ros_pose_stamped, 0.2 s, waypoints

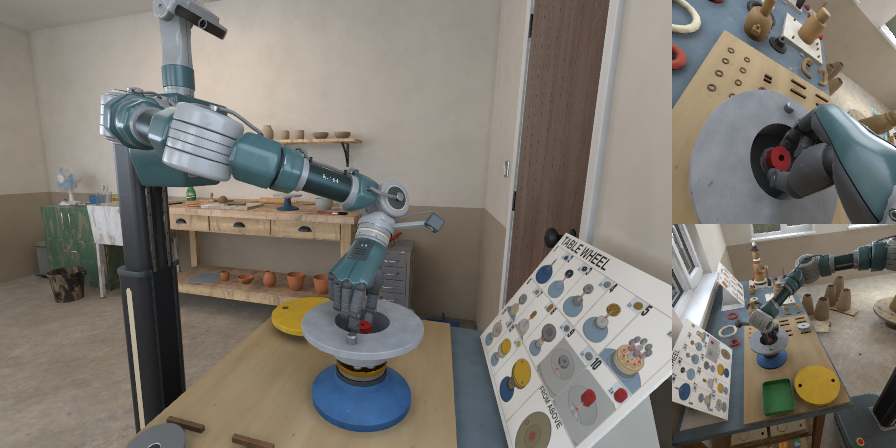R 589 -226 141, -1 -1 -100, -25 -97 1, 15, tips 15 25 125, 15 68 126, 7 43 74, -10 40 66, -21 39 59. Base. Camera 701 -738 400, -29 94 -17, 95 30 1
pose: {position: {x: 0.5887, y: -0.2258, z: 0.1415}, orientation: {x: 0.992, y: -0.127, z: -0.004, w: 0.004}}
gripper: {position: 0.0152}
thumb: {thumb_x: 0.0154, thumb_y: 0.0254, thumb_z: 0.1248}
index: {index_x: 0.0148, index_y: 0.0678, index_z: 0.1256}
middle: {middle_x: 0.0066, middle_y: 0.0433, middle_z: 0.0737}
ring: {ring_x: -0.0101, ring_y: 0.0401, ring_z: 0.0659}
little: {little_x: -0.0214, little_y: 0.0389, little_z: 0.0593}
base: {forward: 0.0000, left: 0.0000, turn_left: 0.000}

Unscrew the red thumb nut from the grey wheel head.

pose: {position: {x: 0.5884, y: -0.2273, z: 0.1407}, orientation: {x: 0.997, y: 0.076, z: -0.004, w: 0.004}}
gripper: {position: 0.0002}
thumb: {thumb_x: 0.0162, thumb_y: 0.0376, thumb_z: 0.1214}
index: {index_x: 0.0170, index_y: 0.0544, index_z: 0.1222}
middle: {middle_x: 0.0066, middle_y: 0.0434, middle_z: 0.0712}
ring: {ring_x: -0.0101, ring_y: 0.0401, ring_z: 0.0635}
little: {little_x: -0.0209, little_y: 0.0394, little_z: 0.0568}
base: {forward: 0.0001, left: 0.0000, turn_left: 0.000}
